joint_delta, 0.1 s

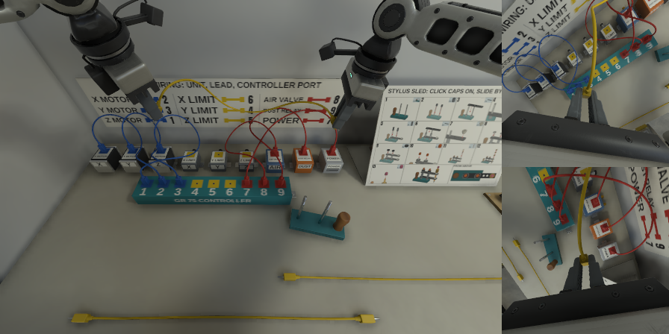R joints 94 43 -88 85 95 -87 -38, 521 -207 247, 7 13 -99, 98 -17 5, 13. L joints 114 49 -101 108 95 -82 10, 469 193 309, 27 -4 -96, -73 -66 -18, 13. Torso joints 440. Base. Head 0 48. Camera 119 0 531, 67 0 -74, 0 -100 0

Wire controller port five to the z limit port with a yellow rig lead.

R482423509411526559495487 L450511499494440614559487 T498 B500500500
